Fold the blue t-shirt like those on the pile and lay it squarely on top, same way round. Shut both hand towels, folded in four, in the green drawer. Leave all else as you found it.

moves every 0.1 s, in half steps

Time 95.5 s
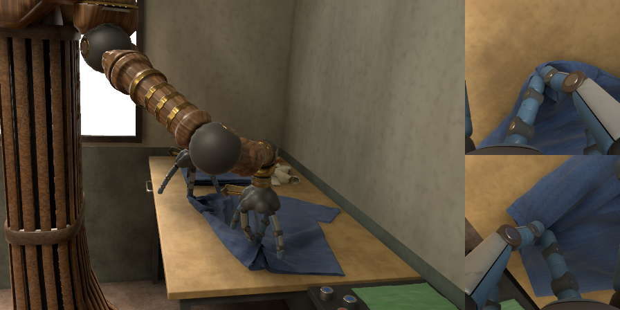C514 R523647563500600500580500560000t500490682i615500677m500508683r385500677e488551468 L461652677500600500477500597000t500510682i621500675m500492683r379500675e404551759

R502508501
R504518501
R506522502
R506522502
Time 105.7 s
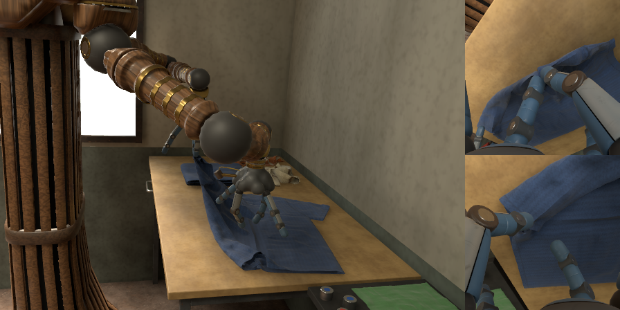C514 R517634569498600500573501569040t500470679i646500658m500529679r357500660e493546470 L465607668500600500477500597000t500510682i621500675m500492683r379500675e419534761

R496564499499508494500e488538506
R498562499e492534511
R498556499501500498500e493528510
R498550499
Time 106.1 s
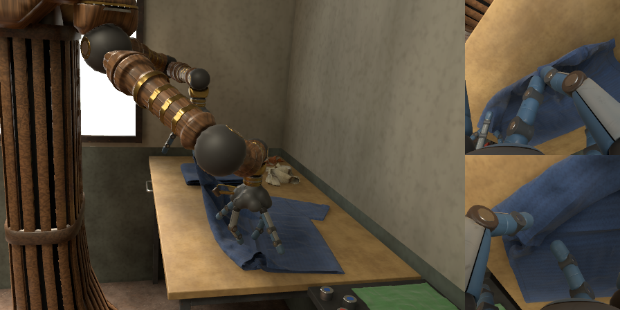C514 R517650569500600500575500566040t500470679i646500658m500530679r357500660e491553472 L465607668500600500477500597000t500510682i621500675m500492683r379500675e419534761

R498542499
R497534500
R497518500
hold
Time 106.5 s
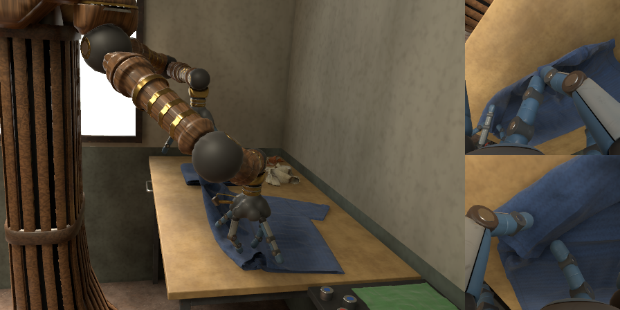C514 R517656569500600500575500566040t500470679i646500658m500530679r357500660e489557473 L465607668500600500477500597000t500510682i621500675m500492683r379500675e419534761

hold
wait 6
R498502499t500504500m500497500r497500497
R498504499t500505500m500495500
R498506499
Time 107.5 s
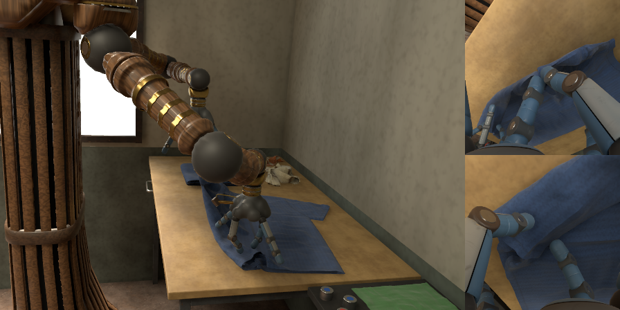C514 R517657569501600500575500566035t500473679i646500658m500528679r358500661e489557473 L465607668500600500477500597000t500510682i621500675m500492683r379500675e419534761

R497506500t500505500m500495500
Rt500505500m500495500
Rt500505500m500495500
R498498499t500505500m500495500
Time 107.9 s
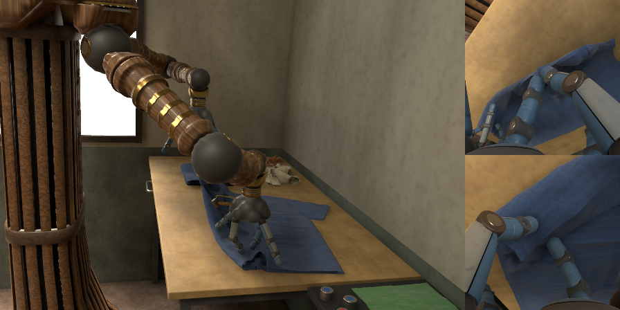C514 R517657569501600500575500566024t500479679i646500658m500522679r358500661e489558473 L465607668500600500477500597000t500510682i621500675m500492683r379500675e419534761

Rt500505500m500495500
Rt500505500m500495500
Rt500505500m500495500
Rt500505500m500494500
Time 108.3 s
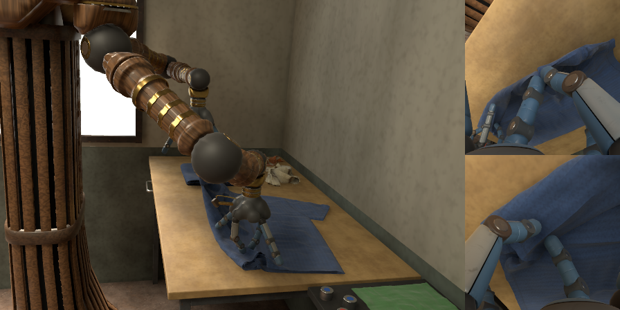C514 R517657569501600500575500566013t500485679i646500658m500517679r358500661e489558473 L465607668500600500477500597000t500510682i621500675m500492683r379500675e419534761

Rt500505500m500494500
Rt500505500m500494500
Rt500505500m500494499
Rt500506500m500493500
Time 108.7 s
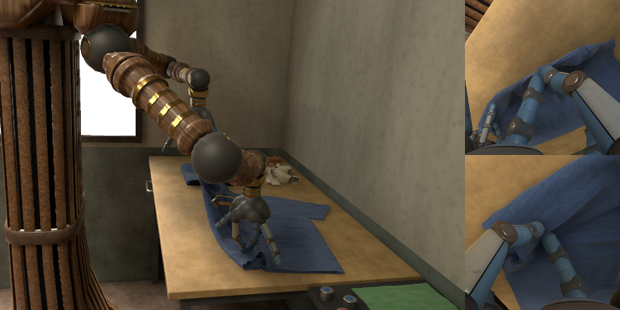C514 R517657569501600500575499566003t500489679i646500658m500512680r358500661e489558473 L465607668500600500477500597000t500510682i621500675m500492683r379500675e419534761

Rt500507499m500491500
Rt500508499m500490499
Rt500512495m500484492
Rt500523485i496500503m500464479r499500499
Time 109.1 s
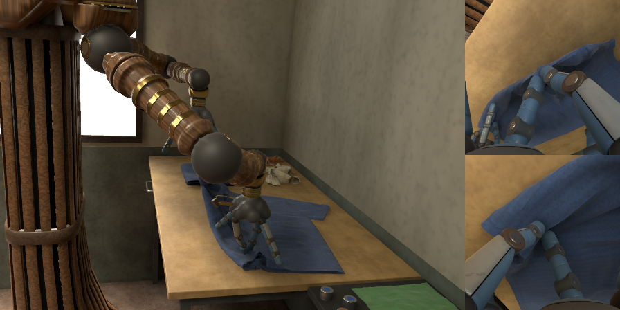C514 R517657569501600500575499566001t500491682i646500658m500511684r358500661e489558473 L465607668500600500477500597000t500510682i621500675m500492683r379500675e419534761

Rt500534474i492500506m500448461r503500503
Rt500537471i492500506m500444456r507500505
Ri492500506r508500506
Ri492500506r507500505
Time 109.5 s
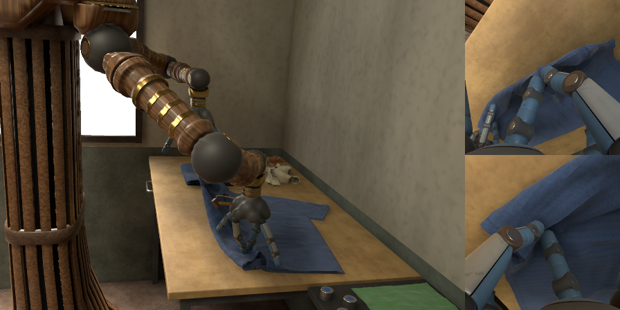C514 R517657569501600500575499566000t500490682i639500663m500508683r364500666e489558473 L465607668500600500477500597000t500510682i621500675m500492683r379500675e419534761

R498498499i492500505r508500505
R495488497i492500505r507500505
R492478494i492500505r507500504
R487472494i492500505r506500503
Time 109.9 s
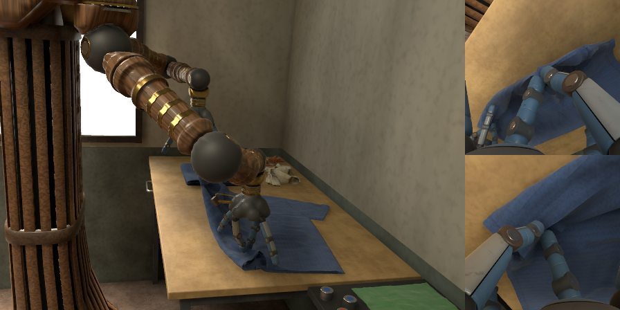C514 R516656569501600500575499566000t500489682i629500670m500508683r372500671e489557472 L465607668500600500477500597000t500510682i621500675m500492683r379500675e419534761

R486472492i491500505r501500501
R484474491i491500504r503500501
R482476490i492500504r503500501
R479480488r498500498
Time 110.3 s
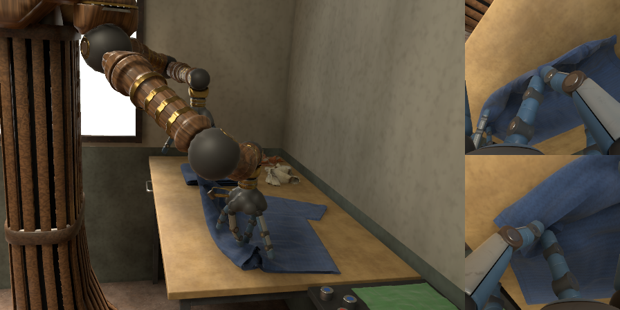C514 R513650567501600500575499566000t500489682i618500676m500508683r379500676e487554469 L465607668500600500477500597000t500510682i621500675m500492683r379500675e419534761

R475482487e496486488
R475484487
R476486486
R474492484
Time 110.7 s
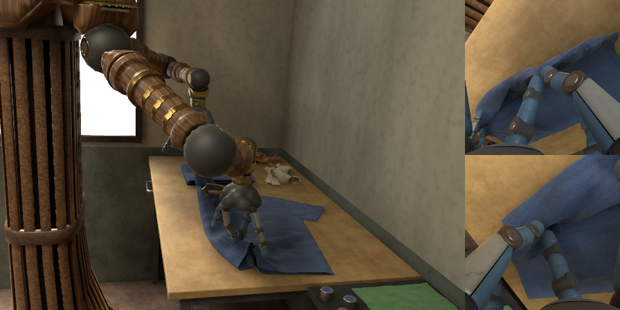C514 R508646564501600500575499566000t500489682i615500677m500508683r378500675e485552465 L465607668500600500477500597000t500510682i621500675m500492683r379500675e419534761

R475494487499500502500
R483496493
hold
hold
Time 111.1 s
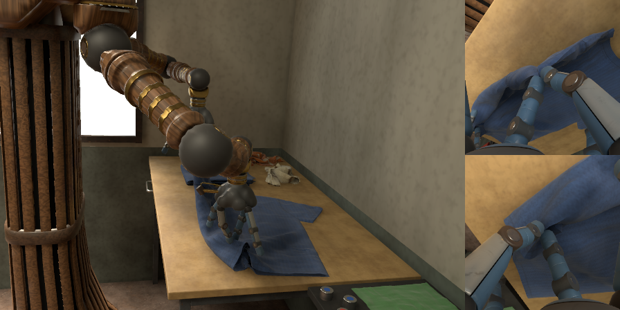C514 R505646563500600500575500566000t500489682i615500677m500508683r378500675e484552463 L465607668500600500477500597000t500510682i621500675m500492683r379500675e419534761

hold
hold
hold
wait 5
L496514499
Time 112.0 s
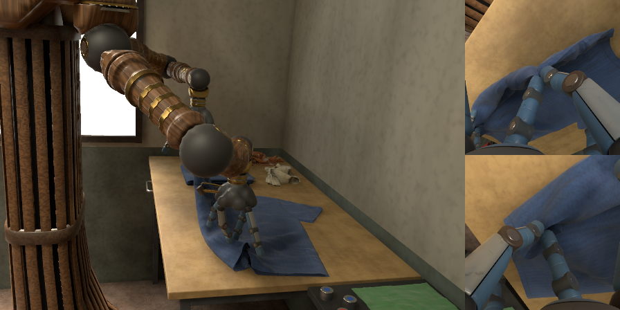C514 R505646563500600500575500566000t500489682i615500677m500508683r378500675e484552463 L465607668500600500477500597000t500510682i621500675m500492683r379500675e419534761

L493530500
L491536499
L490538498
L488540496
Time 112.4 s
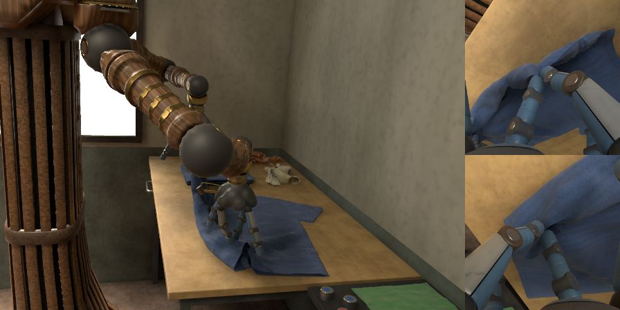C514 R505646563500600500575500566000t500489682i615500677m500508683r378500675e484552463 L464615667499600500477500597000t500510682i621500675m500492683r379500675e418538760

L486542495e492520497
L483544496e492518497
L482544495
L481544496
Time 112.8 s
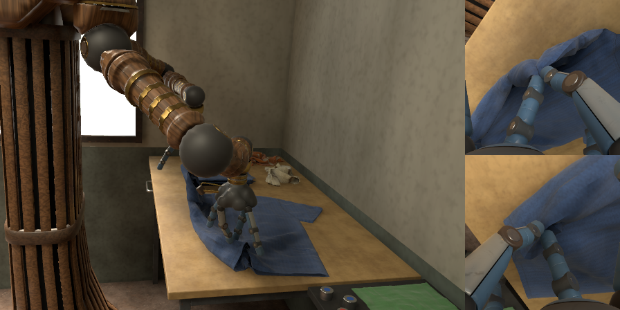C514 R505646563500600500575500566000t500489682i615500677m500508683r378500675e484552463 L461623667500600500478500597000t500510682i621500675m500492683r379500675e416543759

L480544498
L476546496
L476546493
L473544493
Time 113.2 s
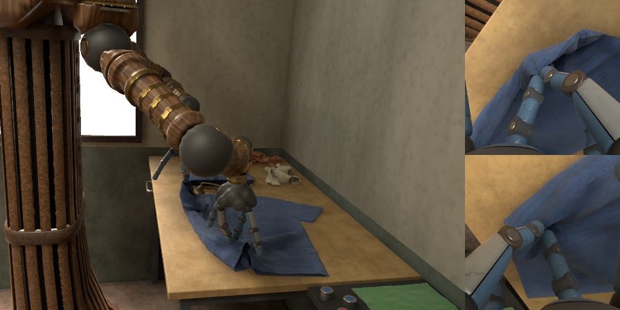C514 R505646563500600500575500566000t500489682i615500677m500508683r378500675e484552463 L456635666500600500477500597000t500510682i621500675m500492683r379500675e412548758

L469542493
L467542491
L466540493
L466538493
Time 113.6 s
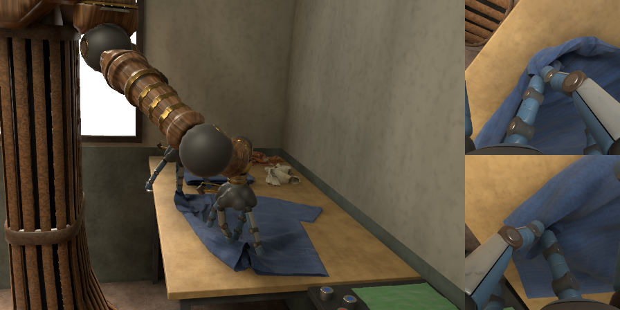C514 R505646563500600500575500566000t500489682i615500677m500508683r378500675e484552463 L450644664500600500477500597000t500510682i621500675m500492683r379500675e409553757

L467536491
L467534491
L466530493
L466528493
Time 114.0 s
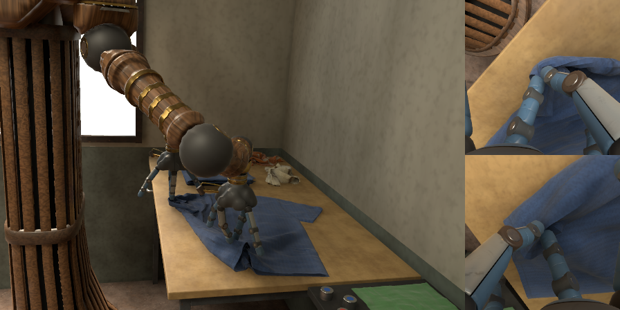C514 R505646563500600500575500566000t500489682i615500677m500508683r378500675e484552463 L443652663500600500477500597000t500510682i621500675m500492683r379500675e405557756

L469526493
L469524493
L473520493
L483510496
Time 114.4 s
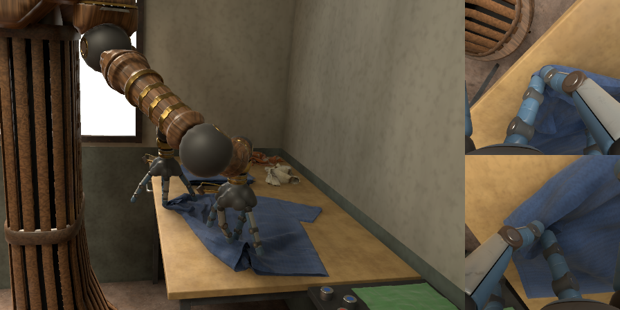C514 R505646563500600500575500566000t500489682i615500677m500508683r378500675e484552463 L436658661500600500477500597000t500510682i621500675m500492683r379500675e402560755

hold
hold
hold
hold
Lt500470477i503500498m500546465r497500498
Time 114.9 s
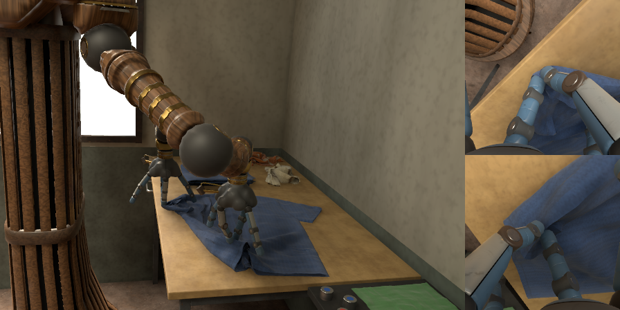C514 R505646563500600500575500566000t500489682i615500677m500508683r378500675e484552463 L436658661500600500477500597000t500510682i621500675m500492683r379500675e402560755

L497498500t500492489i512500492m500518485r488500492
L497496500t500514497i522500484m500485497r478500484
Lt500516497i520500486m500483495r480500486
L498496499t500522500i514500489m500471497r486500489
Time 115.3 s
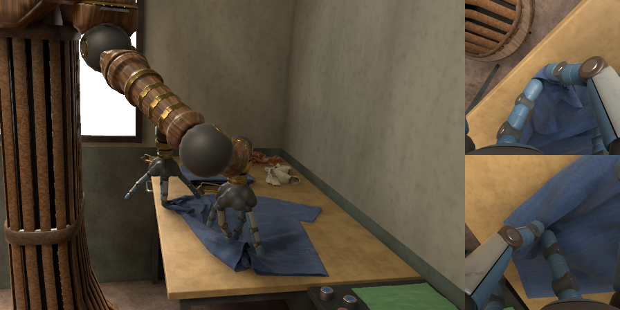C514 R505646563500600500575500566000t500489682i615500677m500508683r378500675e484552463 L436658661500600500477500597013t500519678i639500663m500487678r360500663e402560755

Lt500512501m500481500
Lt500504501i502500498m500491501r498500498
L498498499i505500496m500500502r495500496
L498494499i505500496r495500496
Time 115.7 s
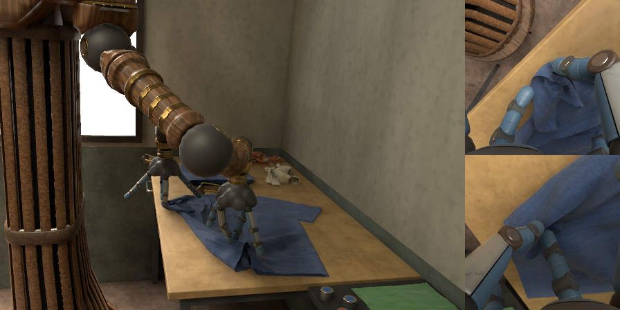C514 R505646563500600500575500566000t500489682i615500677m500508683r378500675e484552463 L436657661500600500477500597041t500530679i645500659m500469679r355500659e402560755

L504478501
L509462501e503488507
L515454503
L518454505
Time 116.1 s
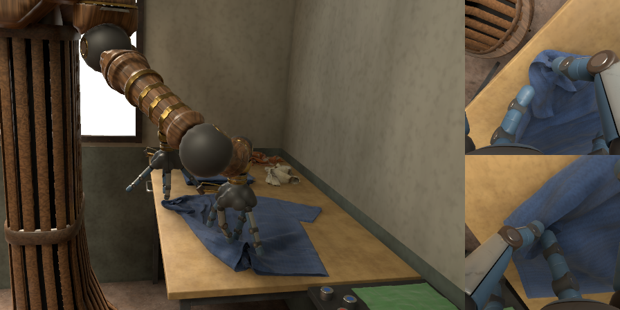C514 R505646563500600500575500566000t500489682i615500677m500508683r378500675e484552463 L439649662500600500477500597040t500530679i645500659m500470679r355500659e403557756

L525454506
L531456507
L538456509
L544458511
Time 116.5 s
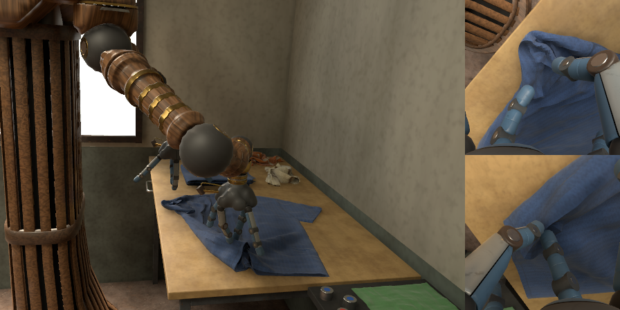C514 R505646563500600500575500566000t500489682i615500677m500508683r378500675e484552464 L445640663500600500477500597040t500530679i645500659m500470679r355500659e407552758

L548458512
L551456511
L549456510
L548454509
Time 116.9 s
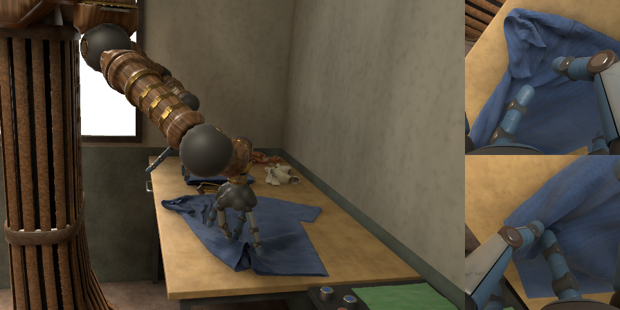C514 R505646563500600500575500566000t500489682i615500677m500508683r378500675e484552463 L456631666499600500477500597040t500530679i645500659m500470679r355500659e413546759

L543452508498500506500
L540452506495500514500
L537450504496500517500
L533450501497500518500
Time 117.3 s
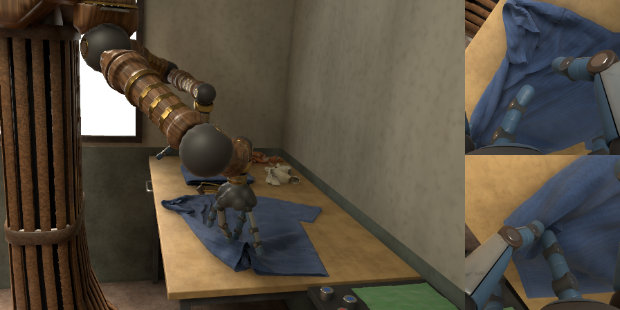C514 R505646563500600500575500566000t500489682i615500677m500508683r378500675e484552463 L466619667489599498477500597040t500530679i645500659m500470679r355500659e421540759

L530452499496500517500
L527456499496500517500
L524458500497500515500
L520460499496500512500
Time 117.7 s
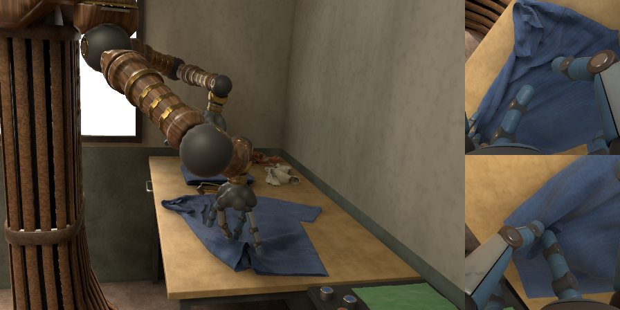C514 R505646563500600500575500566000t500489682i615500677m500508683r378500675e484552463 L472609667477597495478500597040t500530679i645500659m500470679r355500659e429535757

L511476498497500508500
hold
hold
hold
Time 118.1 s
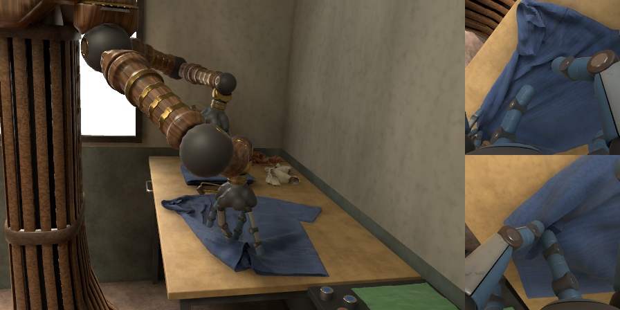C514 R505646563500600500575500566000t500489682i615500677m500508683r378500675e484552463 L473607667475597494478500597040t500530679i645500659m500470679r355500659e431534756

hold
hold
L497500500
hold
L497500500
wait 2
L525496513501500496500
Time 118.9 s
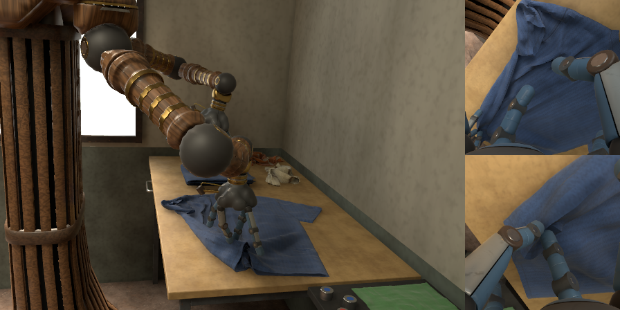C514 R505646563500600500575500566000t500489682i615500677m500508683r378500675e484552463 L473607667475597494478500597040t500530679i645500659m500470679r355500659e431534756

L553492525502500490500
L569488534504500488500
L574488537505500486500
L580488539504500483500
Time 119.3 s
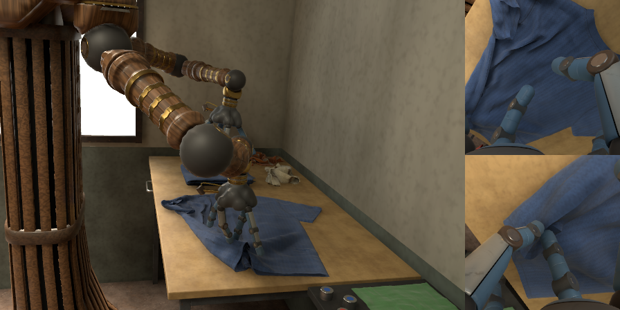C514 R505646563500600500575500566000t500489682i615500677m500508683r378500675e484552463 L490605675484599497478500597040t500530679i645500659m500470679r355500659e432531756

L582488540504500483500e514480498
L580488539504498483500e514480498
L578488538504498483500e511488498
L569488534503500485500e512490496
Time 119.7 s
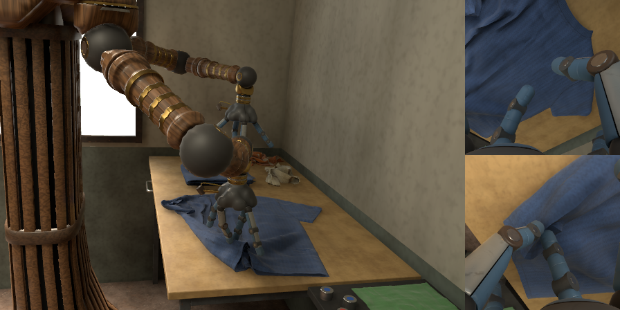C514 R505646563500600500575500566000t500489682i615500677m500508683r378500675e484552463 L506603683494600499477500597040t500530679i645500659m500470679r355500659e435528756

L558490528502500487500
L533494516501500491500
L509498504
hold
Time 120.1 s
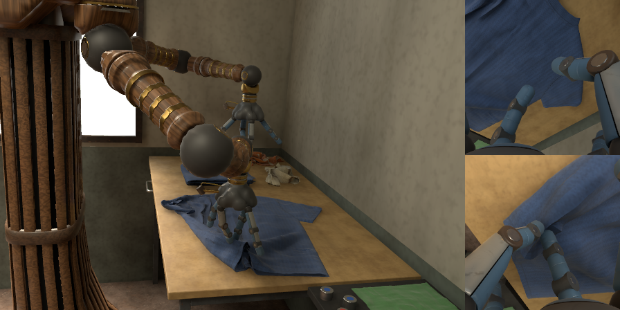C514 R505646563500600500575500566000t500489682i615500677m500508683r378500675e484552463 L515602687499600500477500597040t500530679i645500659m500470679r355500659e436527755

L496498499501500498500
hold
B501500500
R499498502 B501500498
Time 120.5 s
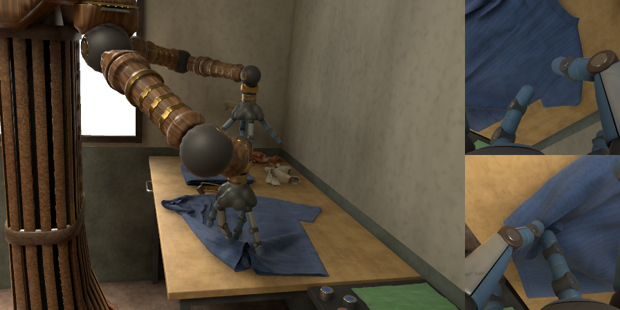C514 R505646563500600500575500566000t500489682i615500677m500508683r378500675e484552463 L515602687500600500477500597040t500530679i645500659m500470679r355500659e436526756

R500500507500498500500 B501500496
R499500509 B501500495
R498498510500498500500 L498498499 B502500494
R498498513501496498500 B502500491
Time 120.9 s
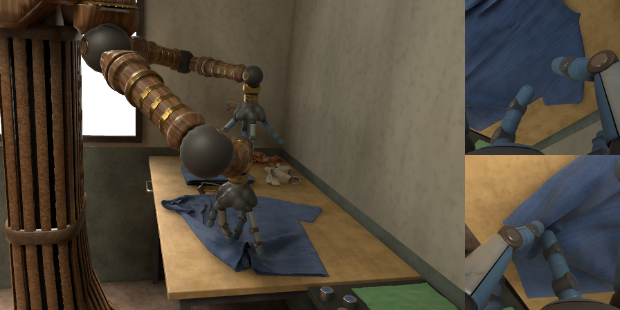C514 R505646563500600500575500566000t500489682i615500677m500508683r378500675e484552464 L517602685500600500479500598040t500530679i645500659m500470679r355500659e439526755

R497498518501496498500 B502500489
R498498520500494500500 B502500488
R497498522500494500500 B503499487
R498500523500494500500 B503499486
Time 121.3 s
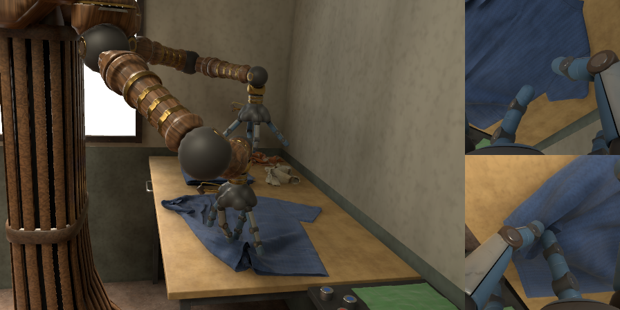C514 R505645563500600500575500566000t500489682i615500677m500508683r378500675e483553463 L521602680500600500482500598040t500530679i645500659m500470679r355500659e446526753

R499500526500494500500 B504500484
R498498528500494500500 B504500482
R497498532500492500500 B504500481
R497500532500492500500 B504500481
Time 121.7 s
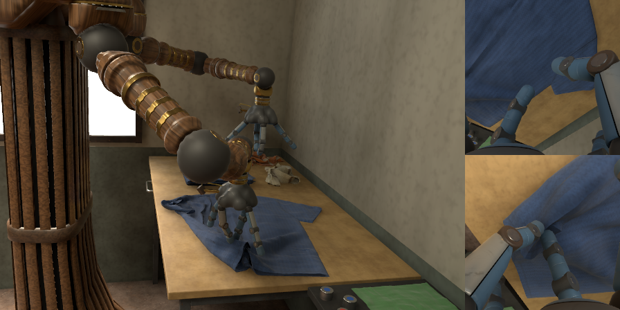C514 R505646563500600500575500566000t500489682i615500677m500508683r378500675e482555463 L527602673500600500488500599040t500530679i645500659m500470679r355500659e456526749

R496500534501492498500e527502531 B504500480
R498498535501492498500 B504499479
R496498537500490500500 B505499478
R495498538500490500500 B505500477
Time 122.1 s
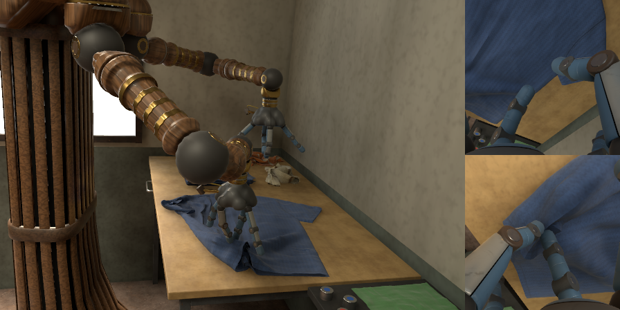C514 R505646563500600500575500566000t500489682i615500677m500508683r378500675e482555464 L534602662500600500495500600040t500530679i645500659m500470679r355500659e467526744

R498498538500490500500 B505500476
R499498540500490500500 B505500476
R499498540501490498500 B506499476
R497500539501490498500 B505499476
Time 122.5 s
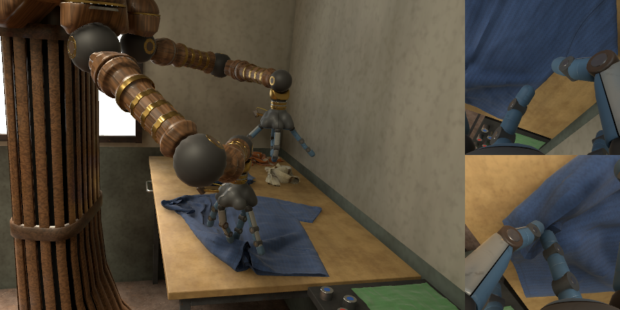C514 R505645563501600500575500566000t500489682i615500677m500508683r378500675e480557464 L541602653500600500501500600040t500530679i645500659m500470679r355500659e481526738

R497500539502490501500 B505500476
R495498538502490501500 B505500476
R497498539501492498500e529500535 B505499476
R498500538501492498500e529500535 B505499476
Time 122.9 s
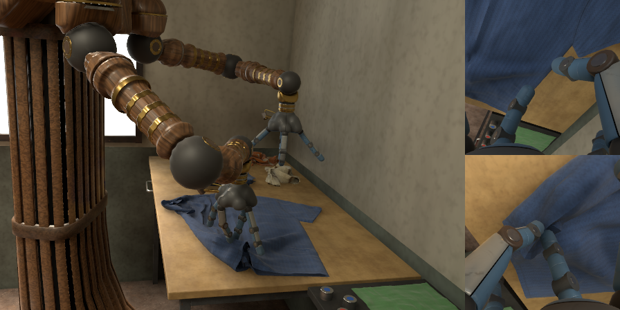C514 R505646564500600500575500566000t500489682i615500677m500508683r378500675e479558464 L547602641500600500509500600040t500530679i645500659m500470679r355500659e493526730

R496498537500490500500 B505500477
R496498537500490500500 B505500478
R496498537500492500500 B505500478
R498498535501492498500 B505500479
